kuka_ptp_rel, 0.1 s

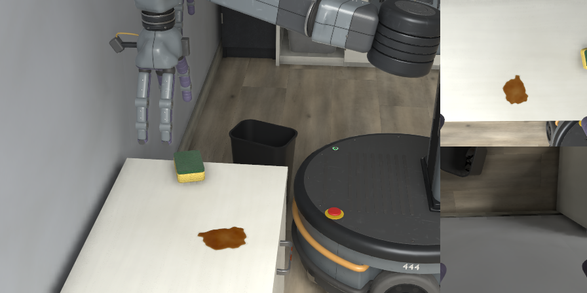R joints 84 35 -75 105 88 -103 -20, 614 -56 684, 0 0 -100, 0 100 0, 151, tips 22 -87 176, 22 87 176, -22 87 176, -22 -87 176. L joints -3 93 14 113 97 -99 112, 523 506 704, -1 0 -100, -3 -100 0, 151, tips 22 88 176, 22 -88 176, -22 -88 176, -22 88 176. Torso joints 269. Camera 229 1717 1341, 14 -86 -50, -99 -14 -2

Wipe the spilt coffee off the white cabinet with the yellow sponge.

L: PTP_REL {A1 -0.38, A2 -0.62, A3 -0.67, A4 0.56, A5 -0.62, A6 0.30, A7 -1.39}
